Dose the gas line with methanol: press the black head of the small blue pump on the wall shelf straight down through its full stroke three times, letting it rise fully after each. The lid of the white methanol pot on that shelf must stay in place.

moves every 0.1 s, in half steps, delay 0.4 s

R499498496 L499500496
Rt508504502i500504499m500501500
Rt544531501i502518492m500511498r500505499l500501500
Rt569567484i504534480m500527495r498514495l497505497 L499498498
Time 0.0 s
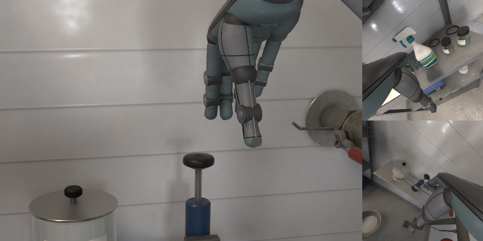C512 R516535410500600500480500598114t518487647i525624648m505625649r485625645l467623622e568537340 L289548358500600500521500402114t518513647i525376648m505376649r485375645l467377622e271493249

Rt560597460i506540471m500541486r496535482l492511492
Rt513604444i505529476m501543476r495535480l488519484
Rt480575455i503515485m501524484r496529479l489519482
Rt477536479m500512489r498511491l493511489
Rt489509496i498498502m500504496l497506494
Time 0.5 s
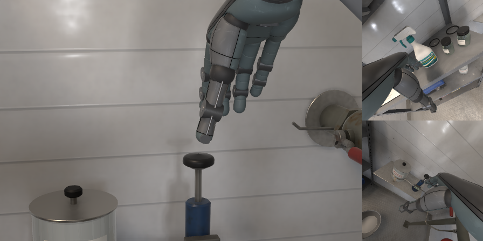C512 R516535409500600500480500598098t576530642i528648637m505644646r484635642l465625621e568537340 L289548357500600500521500402114t518513647i525376648m505376649r485375645l467377622e271493249

Rt497491508i491470524m499474517r500488510l499501499
Rt491475514i489431535m499417521r503437523l502473515
Rt478458513i491403526m501382483r507391495l513424511
Rt464448500i497419507m503406448r508398449l519408475
Rt467457492r505443440l514436449
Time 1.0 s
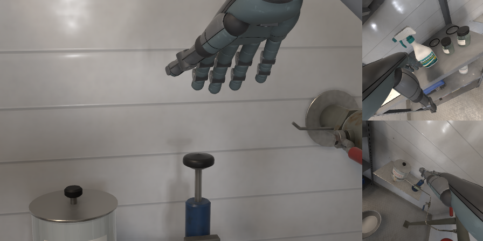C512 R516535409500600500480500598035t572620591i530667620m505678625r479668621l453642607e568537340 L289548357500600500521500402114t518513647i525376648m505376649r485375645l467377622e271493249

Rt478472494m501491476l509479457
Rt489488495i500498500l504498484
Rm500500494r500501494l501500494
R499500509502500499500t497499497r500501496
R498504526504502501500t498499498
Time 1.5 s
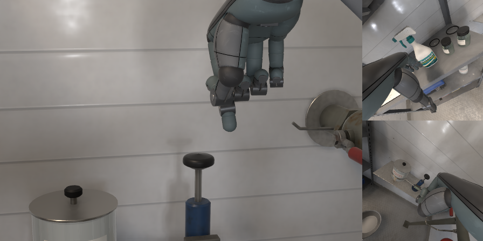C512 R516535409500600500480500598000t536561601i521556648m507552596r488547586l472546582e568537340 L289548357500600500521500402114t518513647i525376648m505376649r485375645l467377622e271493249

R496508552506506500500i500499500
R494512576511508501500i500498500
R489512599513512502500i500499500
R488512616517512501500
R486512627517514501500i500501500
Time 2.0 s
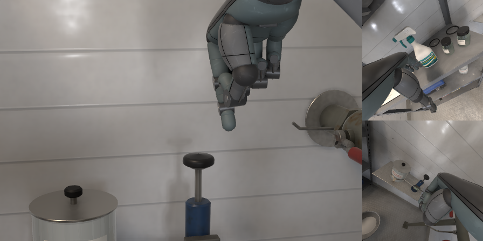C512 R516535412500600501480499598000t526552596i520557648m507552589r488548579l473546571e567539342 L289548357500600500521500402114t518513647i525376648m505376649r485375645l467377622e271493249

R485512632519514500500
R486514633519514500500
R488514633519516500500
R488518633521516499500i500502501
R487524631521516499500
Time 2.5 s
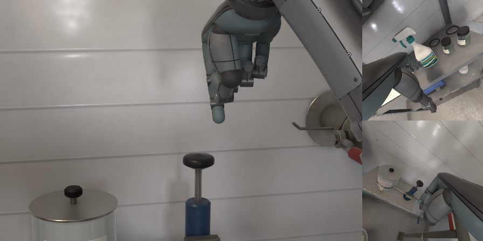C512 R514538434499599510488490599000t525552596i521555648m507552589r488548579l473546571e559552365 L289548358500600500521500402114t518513647i525376648m505376649r485375645l467377622e271493249

R489528624519514500500
R489532611519512500500i499502501
R491532594516512499500
R493530574515510499500
R497524554510508499500
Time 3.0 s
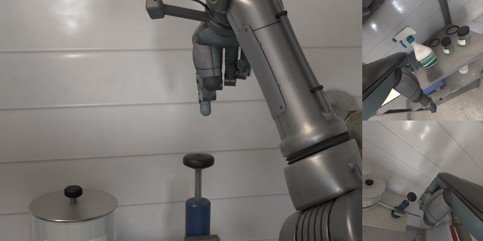C512 R512542462500597522498478597000t525552596i521556648m507552589r488548579l473546571e543563385 L289548358500600500521500402114t518513647i525376648m505376649r485375645l467377622e271493249

R498518537508506499500
R499512522
hold
hold
hold
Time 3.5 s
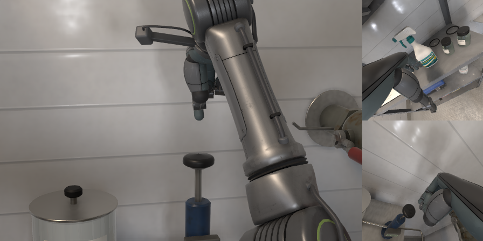C512 R510548480501595530505470595000t525552596i520557648m507552589r488548579l473546571e533571393 L289548358500600500521500402114t518513647i525376648m505376649r485375645l467377622e271494249

hold
hold
hold
R501494496
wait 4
R499512498
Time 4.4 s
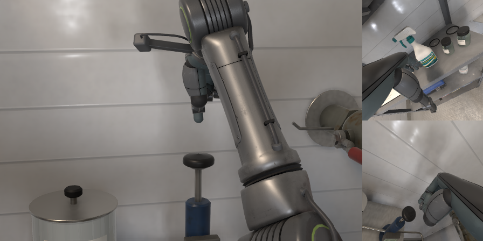C512 R510550482502595532506468594000t525552596i520557648m507552589r488548579l473546571e532573393 L289548358500600500521500402114t518513647i525376648m505376649r485375645l467377622e271493249

R501526496
R501546496
R503558495
R501572497
R501582497
R499592498
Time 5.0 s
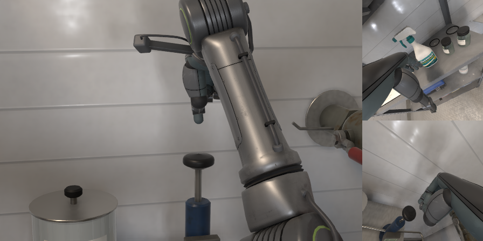C512 R510551482502595532506468594000t525552596i520557648m507552589r488548579l473546571e532574393 L289548358500600500521500402114t518513647i525376648m505376649r485375645l467377622e271493249

R499596498
R501596497i500498499
R500592500i500498499
R501576502
R501558502i501494498
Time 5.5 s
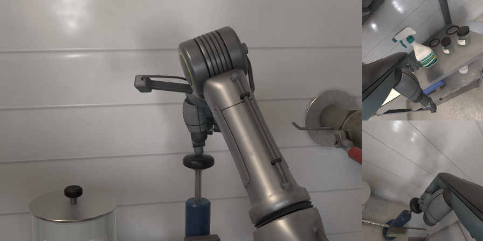C512 R510565482502594533506467594000t525552596i520557648m507552589r488548579l473546571e537584388 L289548357500600500521500402114t518513647i525376648m505376649r485375645l467377622e271493249

R503524503
R504492507
R503450508
R501410504i501492497
R499406498
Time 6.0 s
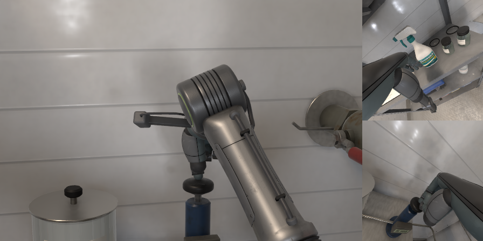C512 R510575481502593535506464593000t525552596i520561649m507552589r488548579l473546571e540592384 L289548357500600500520500402114t518513647i525376648m505376649r485375645l467377622e271493249

R501428496
R501482496i501495498
R501530496i500501501
R501574497
R501592497i499504502
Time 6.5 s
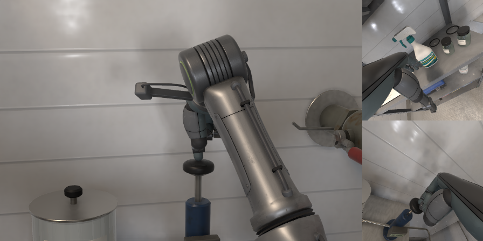C512 R510564482502594533506467594000t525552596i521556648m507552589r488548579l473546571e536583389 L289548358500600500521500402114t518513647i525376648m505376649r485375645l467377622e271493249

R502596499
R503592501i499504501
R503578503i499504501
hold
R504526505i499502501
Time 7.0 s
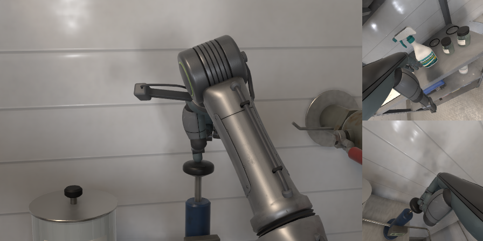C512 R510568482502594533506467594000t525552596i521554647m507552589r488548579l473546571e538586387 L289547357500600500520500402114t518513647i525376648m505376649r485375645l467377622e271493249

R504494507i499503501
R505450509i499503501
R504412505
R502408499i499504501
R501430497
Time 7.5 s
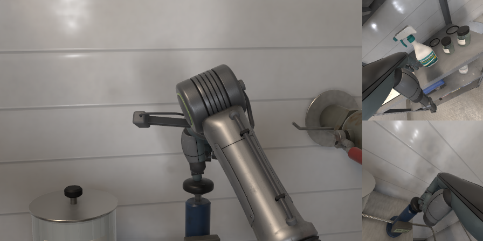C512 R510575481502594535506465593000t525552596i521556648m507552589r488548579l473546571e540591384 L288548357500600500520500402114t518513647i525376648m505376649r485375645l467377622e271493249

R501482497i499503501
R501532497i500499500
R501574497
R501592497
R501594497i500498499
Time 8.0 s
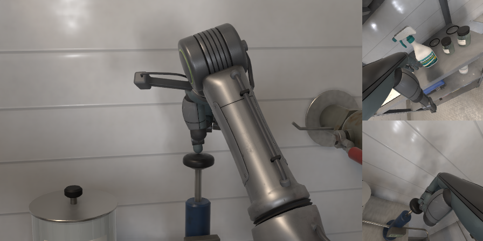C512 R510562482502595532506468595000t525552596i520558648m507552589r488548579l473546571e536582389 L289548358500600500521500402114t518513647i525376648m505376649r485375645l467377622e271493249

R502592499i501497499
R503576501
R503562503i501493498
R503552503
hold
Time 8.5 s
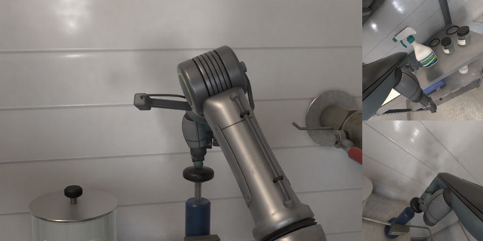C512 R510571482502594534506466594000t525552596i520560649m507552589r488548579l473546571e538588386 L289547357500600500521500402114t518513647i525376648m505376649r485375645l467377622e271493249

hold
Ri502490497
hold
Ri502489496
R504534505i502487496
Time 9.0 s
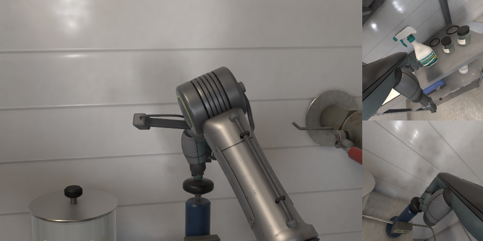C512 R510575481502593536506464593000t525552596i520562650m507552589r488548579l473546571e540592383 L288548357500600500521500402114t518513647i525376648m505376649r485375645l467377622e271493249

R504508505
R504470505i502488496
R503426503i502488496
R502388493i502488496
R501370485
R503364465
R506366443i500499500
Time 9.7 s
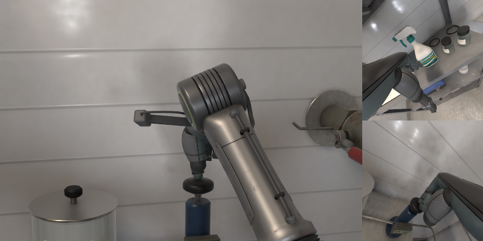C512 R510574482502594534506466594000t525552596i520559649m507552589r488548579l473546571e539590385 L289548357500600500521500402114t518513647i525376648m505376649r485375645l467377622e271493249

R508388423i499503501
R510416412i499504502
R510446416i499505502
R509468432i500502501
R505484452i499503501
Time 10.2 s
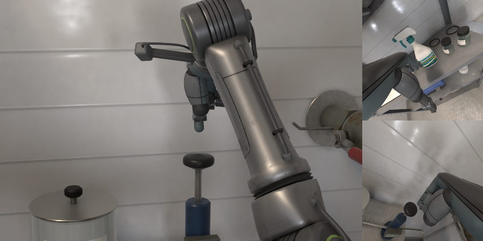C512 R511550478502595532506468594000t525552596i522550645m507552589r488548579l473546571e536573391 L289548358500600500520500402114t518513647i525376648m505376649r485375645l467377622e271493248

R504492473
hold
R501498496
Ri500501500
hold
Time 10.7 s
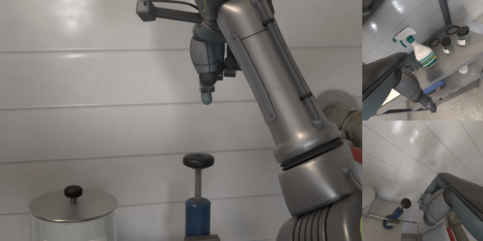C512 R513538463502594533506467594000t525552596i521555648m507552589r488548579l473546571e543565385 L289547357500600500521500402114t518513647i525376648m505376649r485375645l467377622e271493249

hold
Rt500502507i499512504m500500505r500500501
Rt497491534i497531506m499503523r500498515l501498507
Rt495463551i501555504m498528549r499508543l501501532
Rt494441542i503557498m498556552r497553563l496529555
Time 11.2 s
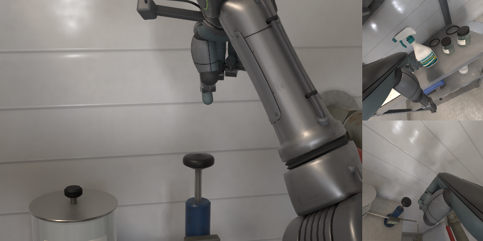C512 R513538462502595532506468594000t525552596i521555647m507552589r488548579l473546571e544564384 L289548358500600500521500402114t518513647i525376648m505376649r485375645l467377622e271493249

Rt496447520i505540496m499566535r498572549l491569546
Rt498469502i504520496m500546512l493567522
Rt499487498m500522501l496549496
Rm500508499r500514498l501517494
Rl501509496
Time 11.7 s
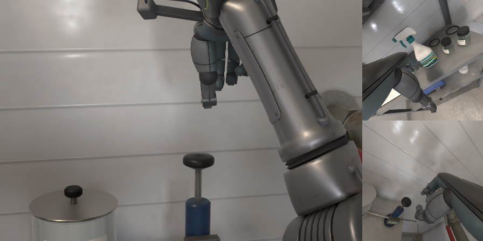C512 R513538462502595532506468594052t520521646i521604653m505576637r487557624l474547605e544564384 L289548358500600500521500402114t518513647i525376648m505376649r485375645l467377622e271493249

Rm500501500l501504498
hold
hold
hold
hold
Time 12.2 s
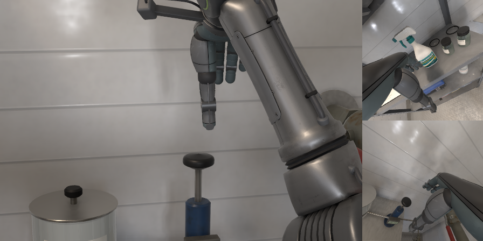C512 R513538462502595532506468594114t518488647i525622649m505625649r486623645l466620624e544564384 L289548358500600500521500402114t518513647i525376648m505376649r485375645l467377622e271493249

hold
hold
hold
hold
hold
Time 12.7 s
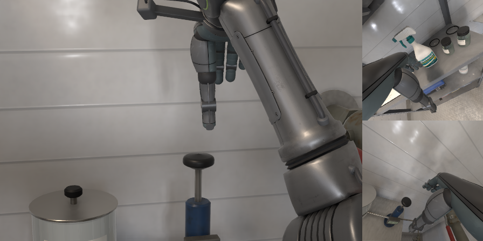C512 R513538462502595532506468594114t518487647i525622649m505624649r486625645l466623622e544564384 L289548358500600500521500402114t518513647i525376648m505376649r485375645l467377622e271493249

hold
hold
hold
hold
hold
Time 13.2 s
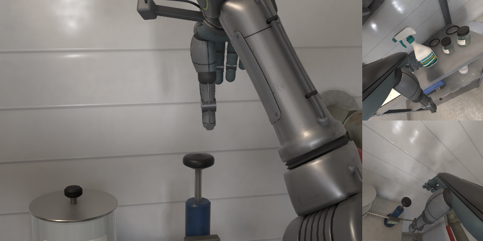C512 R513538462502595532506468594114t518487647i525622649m505624649r486625645l466623622e544564384 L289548358500600500521500402114t518513647i525376648m505376649r485375645l467377622e271493249

done
